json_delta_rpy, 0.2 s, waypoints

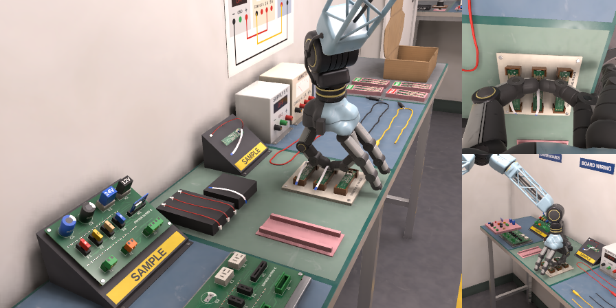R 770 -225 29, 1 -13 -99, -100 -2 0, 0, tips 0 -12 158, 30 111 167, 0 9 160, -30 110 168. Camera 477 637 507, 49 -75 -44, -85 -52 -5

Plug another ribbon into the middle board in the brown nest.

{"arm": {"position": {"x": 0.0, "y": 0.0, "z": -4.0}, "rotation": {"roll": 1.8, "pitch": -0.2, "yaw": 0.0}, "thumb": {"thumb_x": 0.0, "thumb_y": 12.0, "thumb_z": -7.0}, "index": {"index_x": 0.0, "index_y": -7.0, "index_z": 5.0}, "middle": {"middle_x": 0.0, "middle_y": -19.0, "middle_z": -12.0}, "ring": {"ring_x": 0.0, "ring_y": -7.0, "ring_z": 4.0}}}
